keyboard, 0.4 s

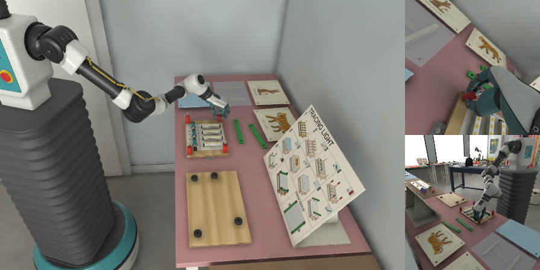R 84 863 1229, 5 100 -2, 100 -4 8, 12, tips 14 34 124, 23 59 125, 6 61 125, -10 43 56, -22 42 51. Base. Camera 906, 0 62 78, 100 -1 0

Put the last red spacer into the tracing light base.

> f2 z2 thumb -1 -14 4 index 0 8 2 middle 0 9 3
